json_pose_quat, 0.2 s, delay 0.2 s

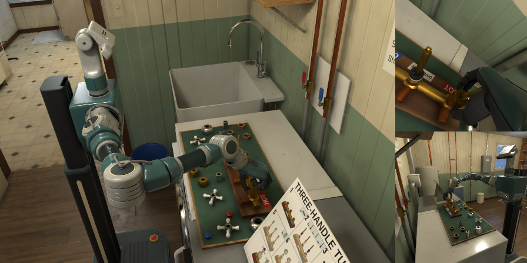R 549 -334 101, -1 0 -100, 100 -1 -1, 36, tips 15 21 124, 24 72 125, 6 72 125, -10 40 66, -21 39 59. Base. Camera 296 -1163 903, 8 83 -55, 99 -13 -6
{"arm": {"position": [0.549, -0.334, 0.101], "rotation": [0.002, -0.710, -0.704, 0.005], "gripper": 0.036, "thumb": [0.015, 0.021, 0.124], "index": [0.024, 0.072, 0.125], "middle": [0.006, 0.072, 0.125], "ring": [-0.010, 0.040, 0.066], "little": [-0.021, 0.039, 0.059]}, "base": [0.000, 0.000, 0.000]}

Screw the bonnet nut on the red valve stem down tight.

{"arm": {"position": [0.550, -0.336, 0.101], "rotation": [0.002, -0.653, -0.758, -0.001], "gripper": 0.018, "thumb": [0.016, 0.032, 0.122], "index": [0.023, 0.068, 0.124], "middle": [0.006, 0.067, 0.124], "ring": [-0.010, 0.040, 0.063], "little": [-0.021, 0.039, 0.058]}}
